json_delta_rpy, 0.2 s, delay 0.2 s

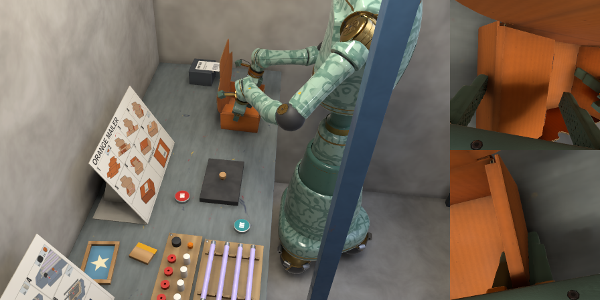R 424 -149 822, 32 0 -95, -2 -100 0, 9. L 423 59 897, 17 -52 -84, -14 -86 50, 84. Base. Camera 252 1500 1968, 12 -74 -67, -99 -16 1

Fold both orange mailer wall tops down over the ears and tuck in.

{"right": {"grip": 0.00}, "left": {"position": {"x": 1.4, "y": 0.1, "z": -7.5}, "rotation": {"roll": 7.0, "pitch": -0.3, "yaw": 1.6}, "grip": 0.69}}
